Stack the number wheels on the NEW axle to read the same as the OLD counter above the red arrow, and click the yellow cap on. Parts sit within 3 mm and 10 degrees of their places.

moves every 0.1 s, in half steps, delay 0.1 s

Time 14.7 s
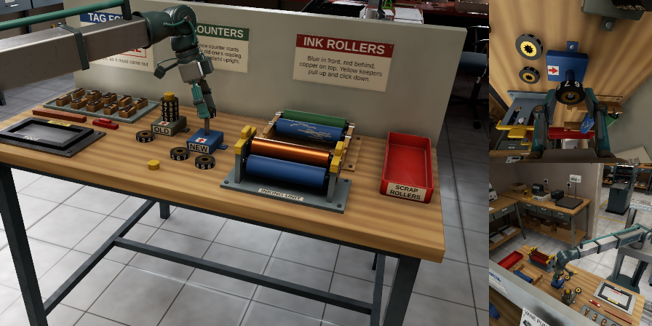C528 R481607523531595494518500598048e446555510

R500572500
R500554500
R500532500500498500516
R500512500
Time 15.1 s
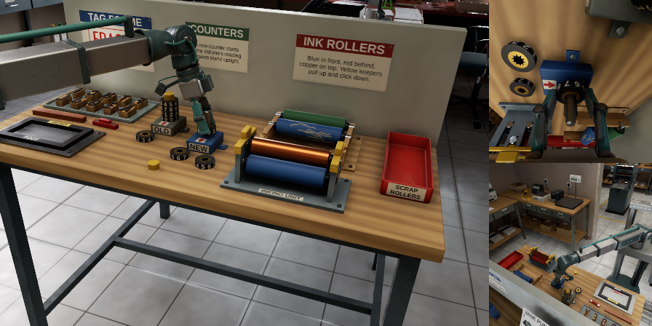C528 R482619523531595494518500598048e446565509

hold
hold
hold
hold
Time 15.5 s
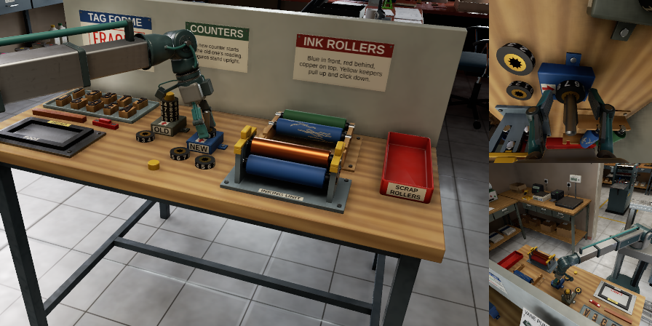C528 R482620523531595495518500598065e446567509

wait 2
R487498502500496500500
R471496504500488500500
R447494506500476500500
R426490510500466500500
